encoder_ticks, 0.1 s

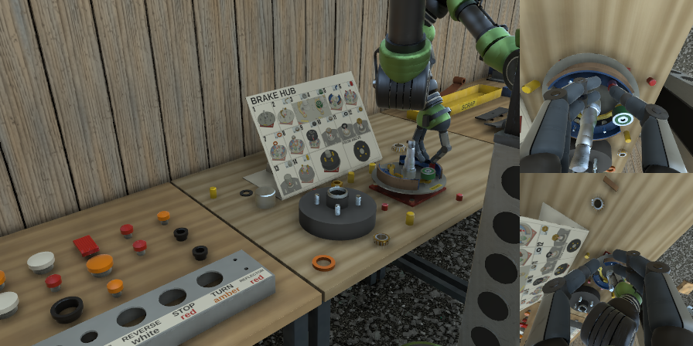R joints 18 -14 136 32 -96 135, 375 -257 284, 0 0 -100, -80 -60 0, 18, tips 0 -18 145, 12 17 147, -12 17 146. L joints -59 11 76 36 -106 64, 234 -161 87, -2 0 -100, -100 -2 2, 12, tips 0 13 144, 12 -16 147, -12 -16 146. Torso joints 837. Base. Camera -429 914 618, 73 -54 -43, -61 -79 -5
2256,1885,3600,2412,961,3588,18,0,-18,145,12,17,147,-12,17,146,1379,2170,2908,2463,838,2776,12,0,13,144,12,-16,147,-12,-16,146,837,0,0,2048

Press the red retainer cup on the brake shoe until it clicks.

2257,1889,3601,2413,955,3590,18,0,-18,145,12,17,147,-12,16,146,1373,2165,2911,2454,847,2783,22,0,24,150,12,-17,146,-12,-15,146,836,0,0,2048
